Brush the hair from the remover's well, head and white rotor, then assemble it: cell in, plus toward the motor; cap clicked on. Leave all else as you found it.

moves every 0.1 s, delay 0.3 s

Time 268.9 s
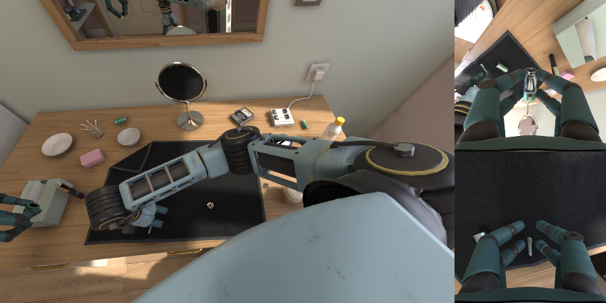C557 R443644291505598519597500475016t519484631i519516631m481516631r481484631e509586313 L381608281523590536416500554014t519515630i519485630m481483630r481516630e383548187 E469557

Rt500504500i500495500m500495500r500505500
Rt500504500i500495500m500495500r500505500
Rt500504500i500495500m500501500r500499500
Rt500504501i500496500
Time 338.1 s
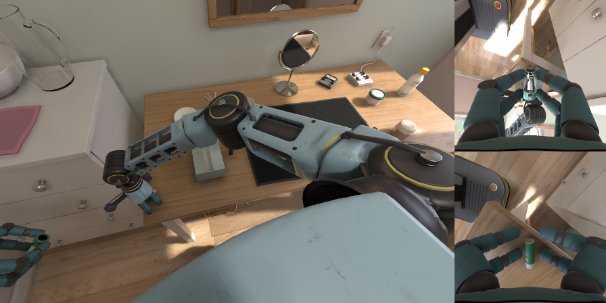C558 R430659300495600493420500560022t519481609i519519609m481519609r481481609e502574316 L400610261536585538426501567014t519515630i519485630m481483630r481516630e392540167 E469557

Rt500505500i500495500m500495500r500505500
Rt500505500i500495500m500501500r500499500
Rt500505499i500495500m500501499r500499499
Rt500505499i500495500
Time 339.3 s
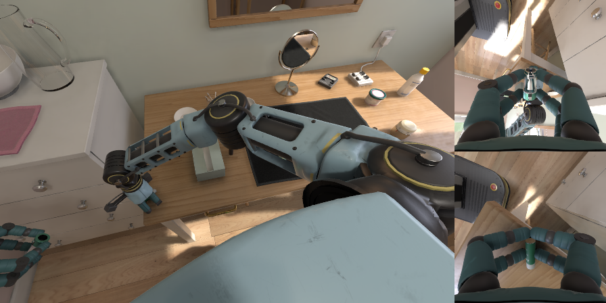C558 R430659300495600493420500560000t519493608i519507608m481513609r481487609e503574316 L400610261536585538426501567014t519515630i519485630m481483630r481516630e392540167 E469557

R501500499t500500499i500499499
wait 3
R502497500
R502494500
R504491503
R506489507
R509488512
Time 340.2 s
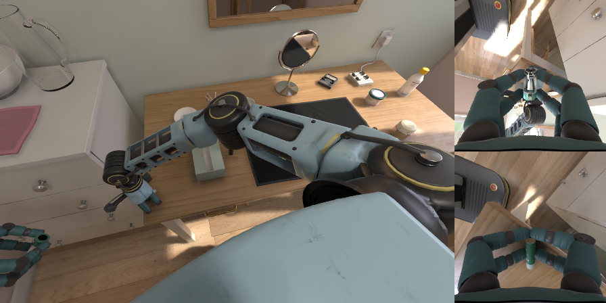C558 R430659300495600493420500560000t519493608i519507608m481513609r481487609e503574316 L400610261536585538426501567014t519515630i519485630m481483630r481516630e392540167 E469557

R512488515
R510491512
R506494508
hold
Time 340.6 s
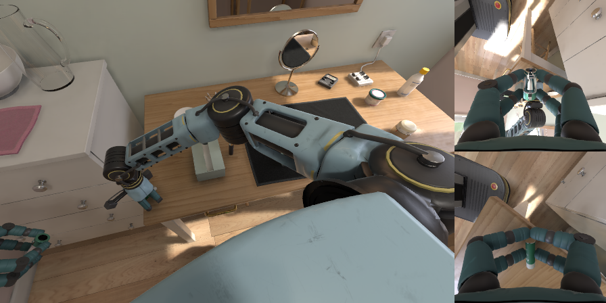C558 R432655303495600493420500560000t519493608i519507608m481513609r481487609e506571319 L400610261536585538426501567014t519515630i519485630m481483630r481516630e392540167 E469557

hold
hold
hold
R501487502
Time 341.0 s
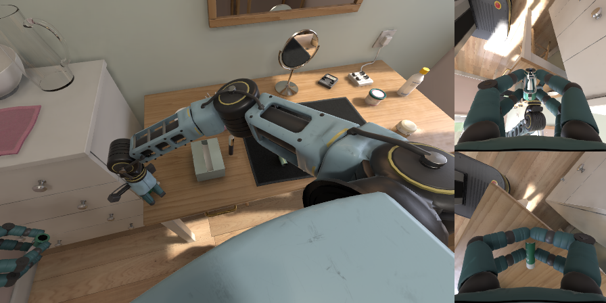C558 R433654305495600493420500560000t519493608i519507608m481513609r481487609e507571321 L399610261536585538426501567014t519515630i519485630m481483630r481516630e392540167 E469557

R501473504
R500452508
R499437510
R499427512
R499425513
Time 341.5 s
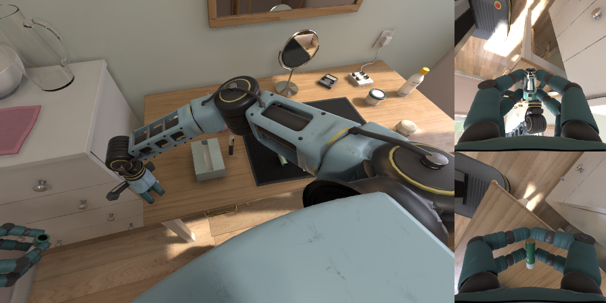C558 R433649306495600493420500560000t519493608i519507608m481513609r481487609e508567323 L400610261536585538426501567014t519515630i519485630m481483630r481516630e392540167 E469557

R503430514500504499500
R507440515500510499500
R511458513499521498500
R513475512499532497500
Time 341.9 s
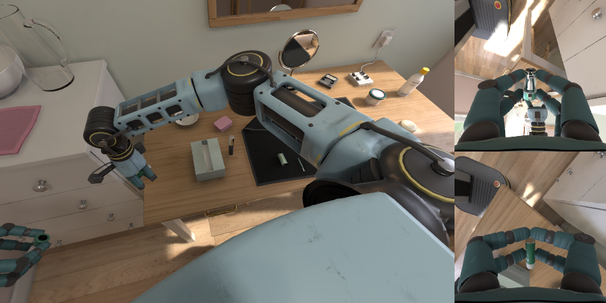C558 R433628310494600493420500560000t519493608i519507608m481513609r481487609e510558326 L400610261536585538426501567014t519515630i519485630m481483630r481516630e392540167 E469557

R515487510498539497500
R516493510499542497500
R517496510499542497500
R518497511499542497500
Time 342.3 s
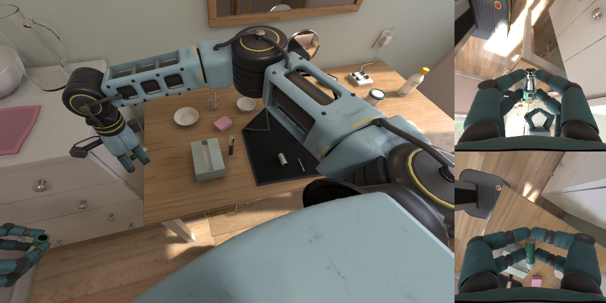C558 R435612314495600494433501574000t519493608i519507608m481513609r481487609e514550329 L400610261536585538426501567014t519515630i519485630m481483630r481516630e392540167 E469557

R519498511499542497500
R519498511499542497500
R519498512499543497500e513493505
R519498511499543497500
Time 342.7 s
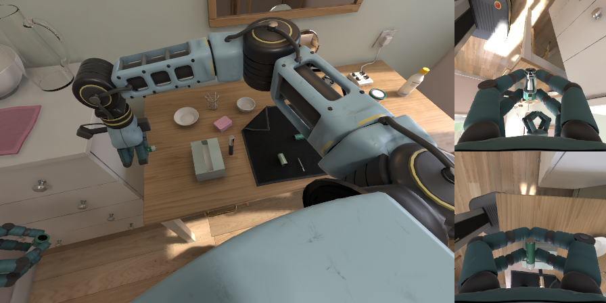C558 R440610318495600495476504597000t519493608i519507608m481513609r481487609e519548331 L400610261536585538426501567014t519515630i519485630m481483630r481516630e392540167 E469557

R519498511499543497500
R519498511499542498500
R519498511499542498500
R519498511499542498500
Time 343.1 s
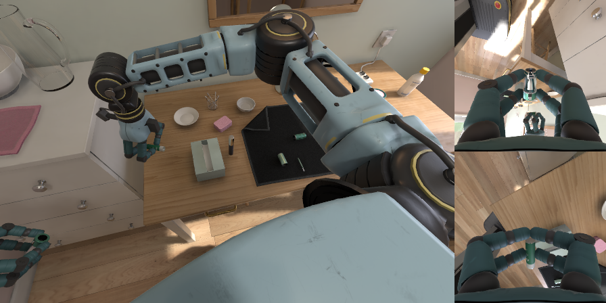C558 R447610322496600496532505595000t519493608i519507608m481513609r481487609e525546334 L399610261536585538426501567014t519515630i519485630m481483630r481516630e392540167 E469557

R518498511499542498500
R518498511500543497500
R518498511500543497500
R519498511500543498500 L502499501
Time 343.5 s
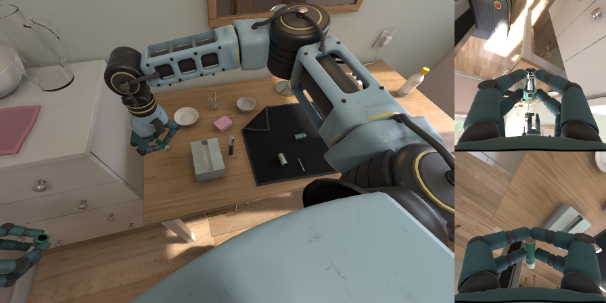C558 R452609326496600496568505573000t519493608i519507608m481513609r481487609e530545335 L399610261536585538426501567014t519515630i519485630m481483630r481516630e392540167 E469557

R519498511500542498500e515494502 L508498508500501500500
R519498511500542498500e515492501 L516497518500503500500
R519498511500542499500 L527496532500505500500
R517498511500540499500 L532495540500505500500
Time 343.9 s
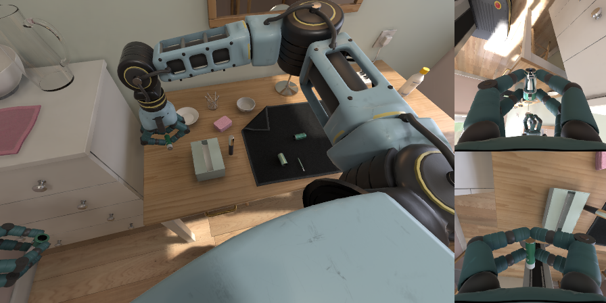C558 R458609330498600498597503525000t519493608i519507608m481513609r481487609e536543336 L400610261536585538426501567014t519515630i519485630m481483630r481516630e392541168 E469557

R513498508500529499500 L526495533501504501500
hold
hold
L503499500500500500500
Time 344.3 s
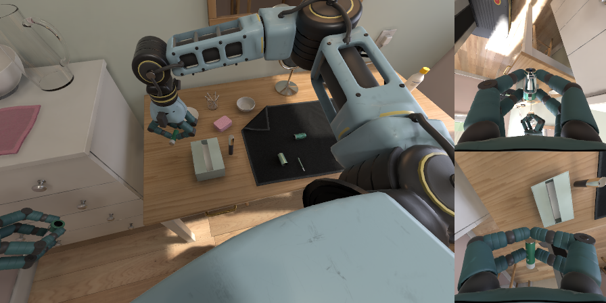C558 R463608334498600499598502483000t519493608i519507608m481513609r481487609e540541337 L406609269538585536429502571014t519515630i519485630m481483630r481516630e387549174 E469557

hold
hold
hold
R507500503500514500500 L514498517500503500500
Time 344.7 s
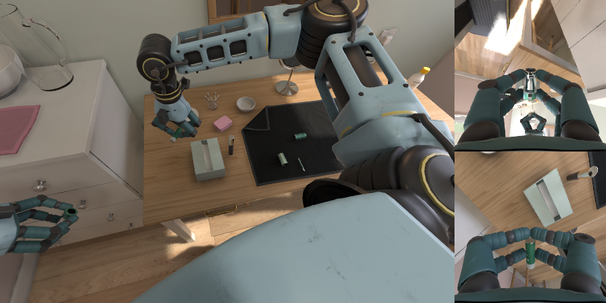C558 R465607334499600499595501469000t519493608i519507608m481513609r481487609e542540335 L410607273538585536431501572014t519515630i519485630m481483630r481516630e385553177 E469557

R513499506500528500500 L528496534500505500500
R517498510500538499500 L539494548500507500500
R518498512500540499500 L541493551500507500500e494543568
R516498510500535499500 L537494544501506500500
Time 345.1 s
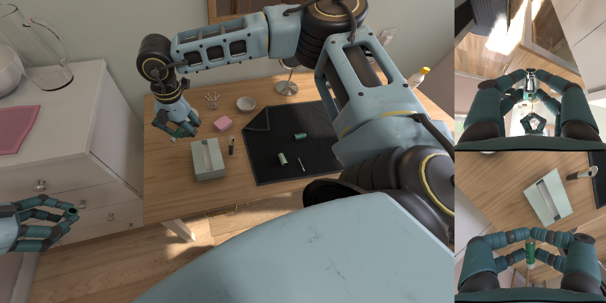C558 R465608335499600499594501467000t519493608i519507608m481513609r481487609e542541336 L411608275538585535431501572014t519515630i519485630m481483630r481516630e384555179 E469557

R513499507500528499500 L529495534501505501500
R508499503500517499500 L518497520
L509498509
hold
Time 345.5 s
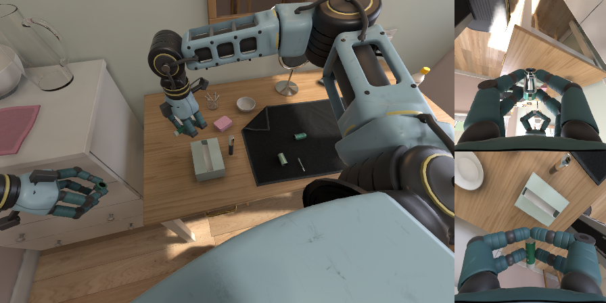C558 R471607337499600499571500430000t519493608i519507608m481513609r481487609e547540335 L423606290542585532437502578014t519515630i519485630m481483630r481516630e381570199 E469557

hold
hold
hold
B500498499
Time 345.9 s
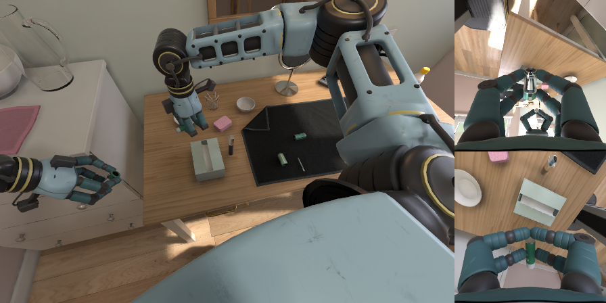C558 R473607338500600499560500420000t519493608i519507608m481513609r481487609e548540335 L427605295542586531439501579014t519515630i519485630m481483630r481516630e382573207 E469557

B499492496
B498483492
B497473488
B496464484
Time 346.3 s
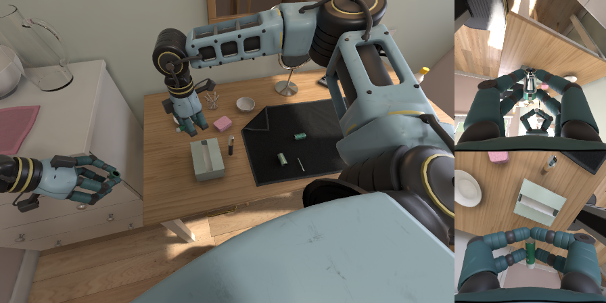C558 R473607339500600500560499420000t519493608i519507608m481513609r481487609e549540335 L428605296542585531439501579014t519515630i519485630m481483630r481516630e382573207 E469557

B495456481
B495449478
B494444475
B493439472
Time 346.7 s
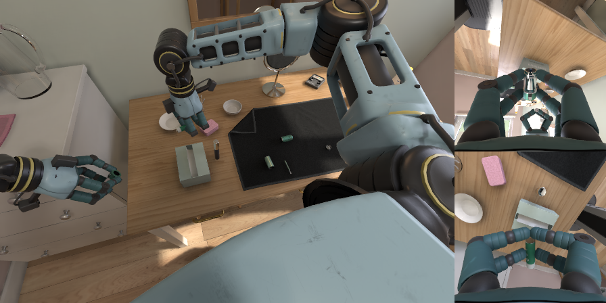C558 R480606342500600499558499419000t519493608i519507608m481513609r481487609e556538337 L434604300542585531440501580014t519515630i519485630m481483630r481516630e388572212 E469557

R502499499 B492434470
B491431469
B491430468
B491430468
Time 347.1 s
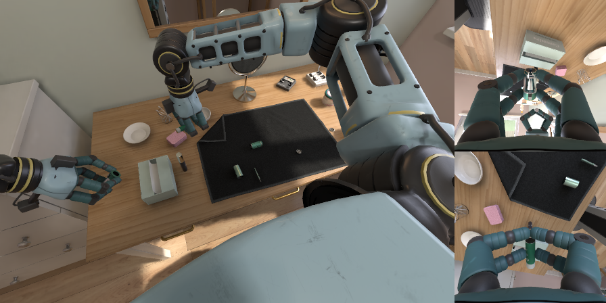C557 R483604340500600500558499419000t519493608i519507608m481513609r481487609e555536334 L437602298543585530441501581014t519515630i519485630m481483630r481516630e387569208 E469557

B492431469
B492433470
B492437471
B493441474
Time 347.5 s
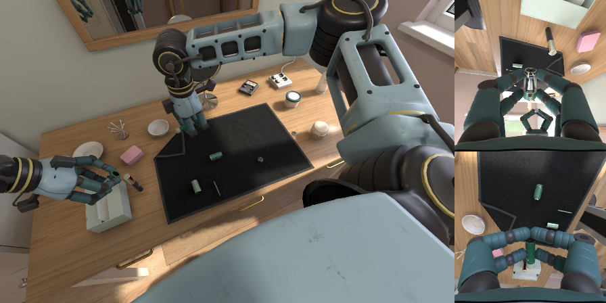C558 R478603342500600499557500418000t519493608i519507608m481513609r481487609e549535336 L431601301543585530442501581014t519515630i519485630m481483630r481516630e380569210 E469557

B494447476
B495454479
B496462482
B497469487
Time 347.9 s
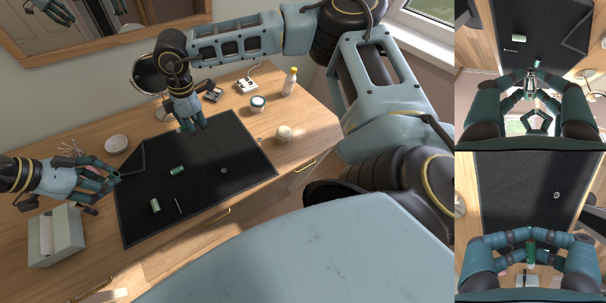C557 R476605340500600499559500419000t519493608i519507608m481513609r481487609e547538335 L430603298542586531440501580014t519515630i519485630m481483630r481516630e380571207 E469557

R498499498501501500500 B498478490
B498487494
hold
hold
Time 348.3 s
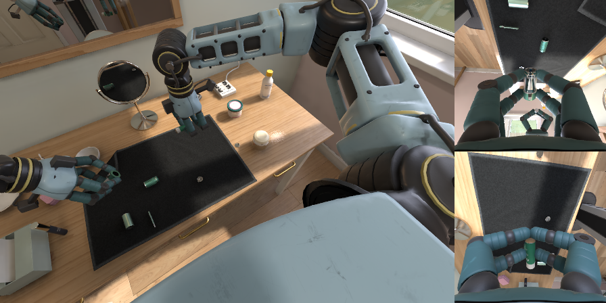C557 R474605337500600499561500420000t519493608i519507608m481513609r481487609e548537334 L430603294541586531438501579014t519515630i519485630m481483630r481516630e383571203 E469557

hold
hold
R502500500 Lt500485494
hold
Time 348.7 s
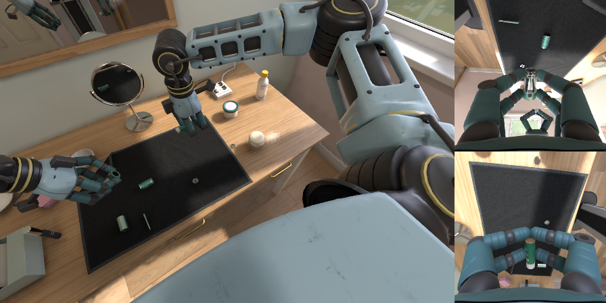C558 R472604337500600500559500419000t519493608i519507608m481513609r481487609e548536334 L427602294542585531439501579014t519515630i519485630m481483630r481516630e381569205 E469557

hold
hold
hold
E514501
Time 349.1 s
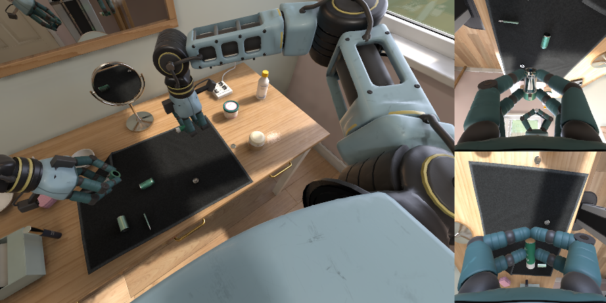C558 R472604337500600500559500419000t519493608i519507608m481513609r481487609e548536334 L427602294542585531439501579014t519515630i519485630m481483630r481516630e381569205 E469557

E541503
E574506
E597509
E602510
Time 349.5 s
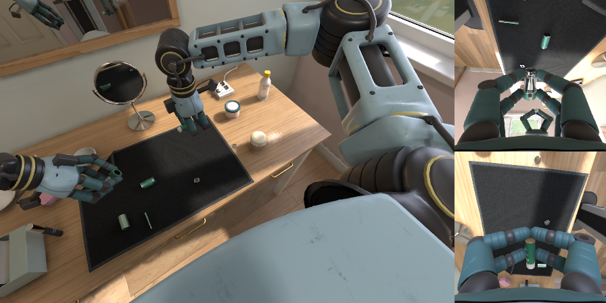C558 R473604338500600500558500419000t519493608i519507608m481513609r481487609e549536334 L428602295542585531440501580014t519515630i519485630m481483630r481516630e381569207 E470558

E586508
E554505
hold
hold
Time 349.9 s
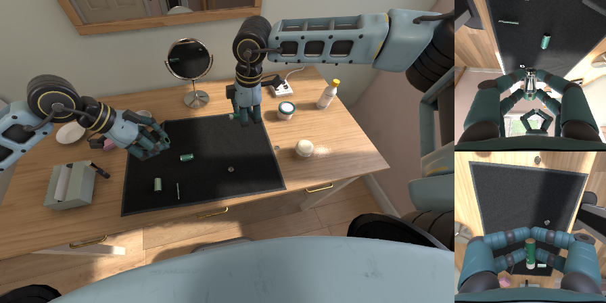C559 R511607343500600500527500404000t519493608i519507608m481513609r481487609e581540313 L454605319550585514471501596014t519515630i519485630m481483630r481516630e380573252 E492560

hold
hold
hold
hold
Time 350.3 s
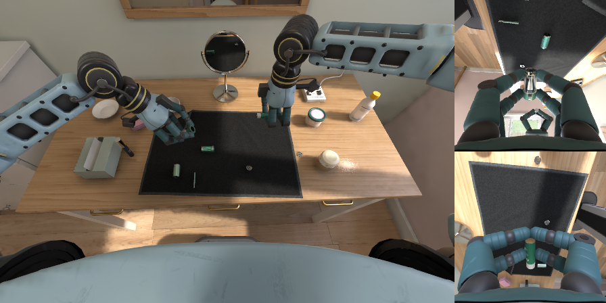C560 R533603338500600500510500400000t519493608i519507608m481513609r481487609e596535297 L472601324552585506488501599014t519515630i519485630m481483630r481516630e388568271 E500560

R494502497507499497500 L506510500
R486506494515498493500 L513522502
R476510491526497488500 L522539505
R468513489534496485500 L527549507500499500500
R462516487539495483500 L526549506
R460517486541494483500 L522540504
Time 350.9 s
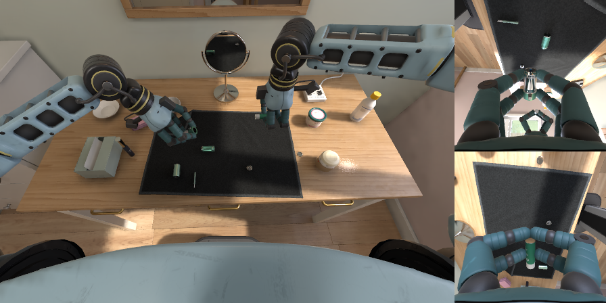C560 R531603337503600507511506401000t519493608i519507608m481513609r481487609e595534297 L474604324552585505488501599014t519515630i519485630m481483630r481516630e389570272 E500560

R460517487541494483500 L514525502
R462516488538495485500
R467514491527496490500
R474511493
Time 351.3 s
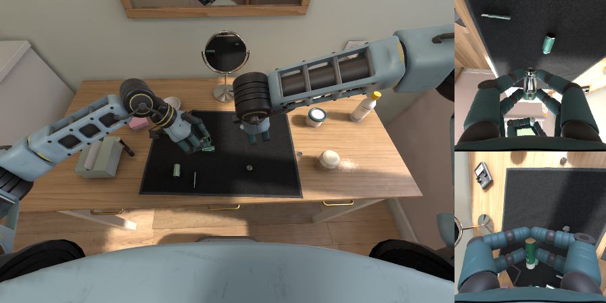C560 R521608335520586546520543412000t519493608i519507608m481513609r481487609e580531303 L482619327552585505488502599014t519515630i519485630m481483630r481516630e395577275 E500560

R480510496
R484509497
R487508497
R490506498
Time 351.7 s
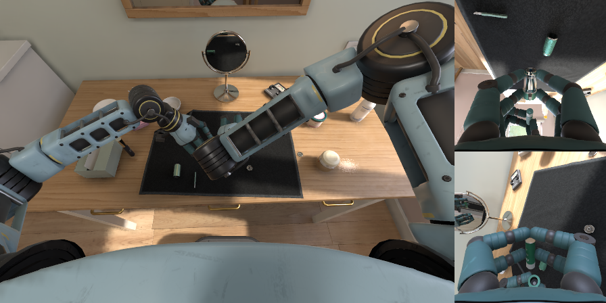C560 R509616332528562574531567432000t519493608i519507608m481513609r481487609e554539306 L484624328552585505489501599014t519515630i519485630m481483630r481516630e396581278 E500560

R494503498
hold
hold
hold
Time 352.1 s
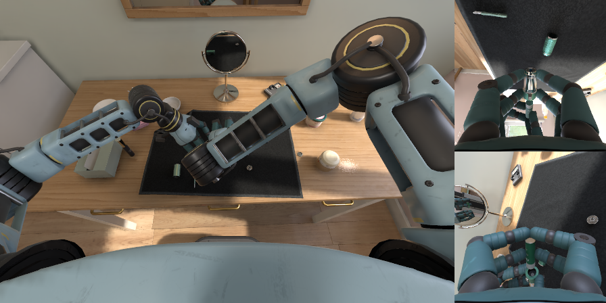C560 R504616331527561574532567433000t519493608i519507608m481513609r481487609e551540306 L484622327552585506488501599014t519515630i519485630m481483630r481516630e397579276 E500560

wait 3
L501499500
hold
hold
L501499499
hold
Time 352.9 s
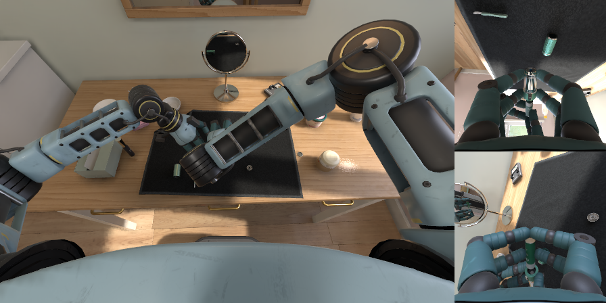C560 R503616331527561574532567433000t519493608i519507608m481513609r481487609e550540306 L484622328552585506488501599014t519515630i519485630m481483630r481516630e397579276 E500560

hold
R498501500500500501500
R496502500500499502500
R495503500
R496502499500499502500
hold
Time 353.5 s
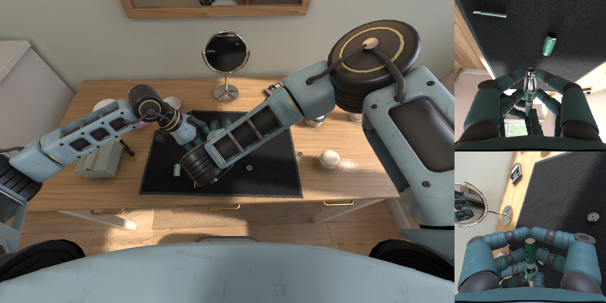C560 R503617332526562574532567433000t519493608i519507608m481513609r481487609e550540306 L484622328552585506488501599014t519515630i519485630m481483630r481516630e397579276 E500560

hold
hold
hold
R500500499
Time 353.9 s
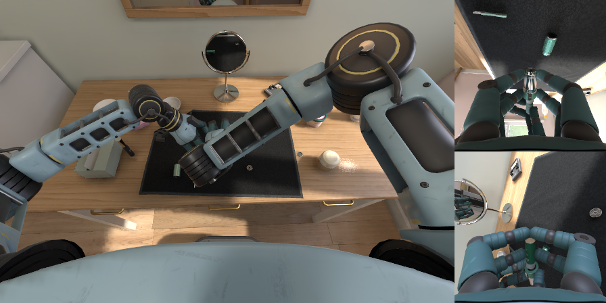C560 R501617332524562574531568433000t519493608i519507608m481513609r481487609e550541306 L484622328552585506488501599014t519515630i519485630m481483630r481516630e397579276 E500560

R499501499499500500500
hold
R500502499
hold
R500501499500500499500
R498500498501500496500
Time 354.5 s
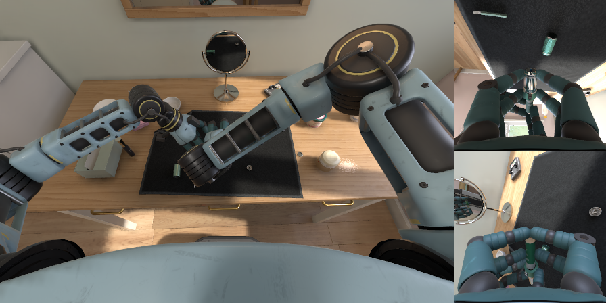C560 R501618332525563574531567433000t519493608i519507608m481513609r481487609e549541306 L484622328552585506488501599014t519515630i519485630m481483630r481516630e397579276 E500560

R497498498501500493500e485499497
R496498498501500492500
R497498499501500493500
R498499499
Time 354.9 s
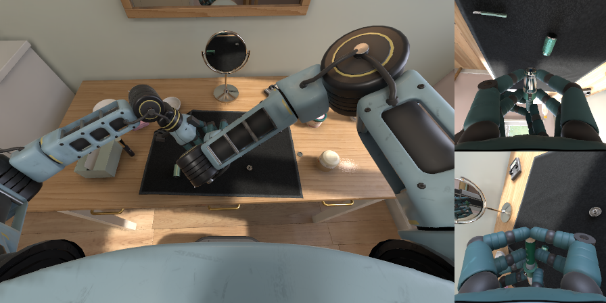C560 R501618331526562574533566433000t519493608i519507608m481513609r481487609e548542306 L484622328552585506488501599014t519515630i519485630m481483630r481516630e397579276 E500560

hold
hold
hold
Rt500499500i500501500m500499499r500502499
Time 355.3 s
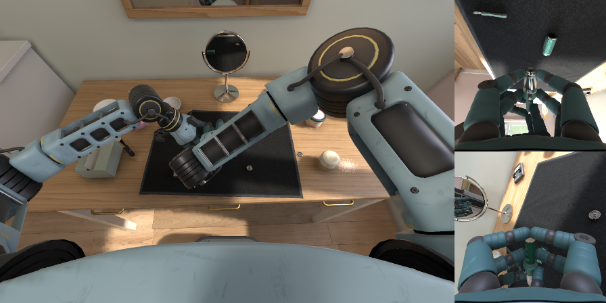C560 R500618331531559575537565433000t519493608i519507608m481513609r481487609e544542305 L484622328552585506488501599014t519515630i519485630m481483630r481516630e397579276 E500560

Rt500493501i500507501m500503500r500497500
Rt500487501i500513501m500507500r500493500
Rt500487501i500513501m500508500r500491500
Ri500509500
hold
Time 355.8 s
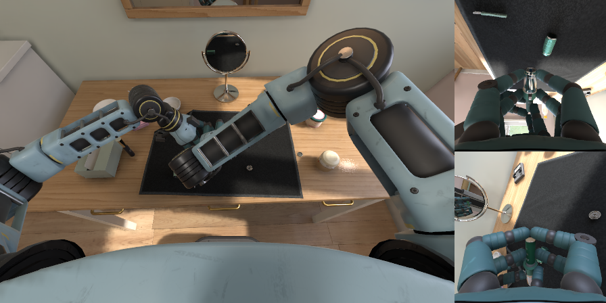C560 R499618331531559575537565433001t519491608i519509609m481514609r481487609e544542305 L484622328552585506488501599014t519515630i519485630m481483630r481516630e397579276 E500560

hold
hold
hold
hold
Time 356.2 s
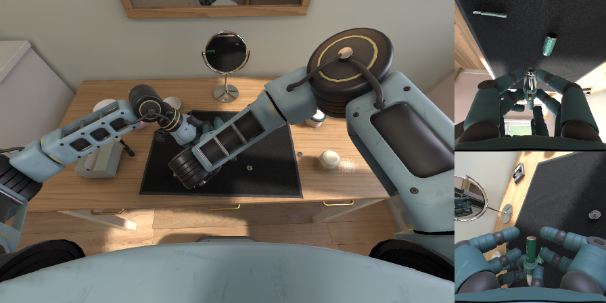C560 R499618331531559575537565433027t519478610i519522609m481522609r481478609e544542305 L484622328552585506488501599014t519515630i519485630m481483630r481516630e397579276 E500560

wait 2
R500498497
R499496494
R498491489
R497485484
R502478480
R510471479
R514473483500500499500 L498498499500500498500
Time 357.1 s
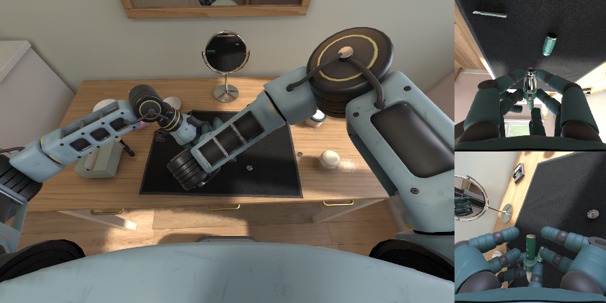C560 R499616329531559575537565433027t519478610i519522609m481522609r481478609e543541304 L484622328552585506488501599014t519515630i519485630m481483630r481516630e397579276 E500560

R511482489 L492496498500500497500
L483492498501500494500
L474489498501500491500
L468487497501500489500
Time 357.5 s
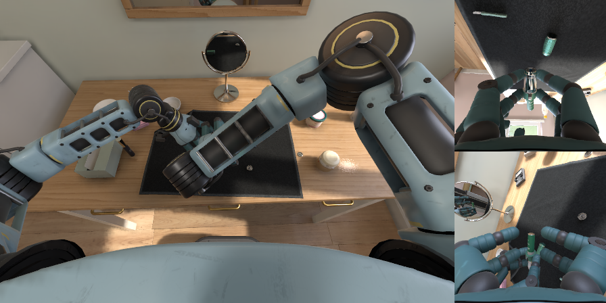C560 R501608323530559575538564434027t519478610i519522609m481522609r481478609e546536305 L484622327553585505488501599014t519515630i519485630m481483630r481516630e396579275 E500560

L466486497501500488500
L465485497501500487500
L465485497501500487500
L465485498501500487500
